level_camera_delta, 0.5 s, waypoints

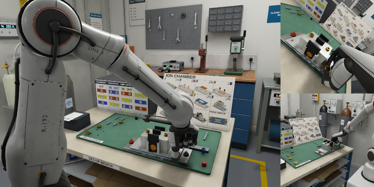R 137 465 705, 0 100 0, 33 0 95, 6, tips 25 45 154, 27 83 156, 9 61 96, -14 57 86, -30 57 78. Base. Camera 491, -1 27 96, 100 3 0

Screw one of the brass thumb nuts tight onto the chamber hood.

R501499500500532500494t502516493i502487493m500501494r499502494l499502495 B500500500
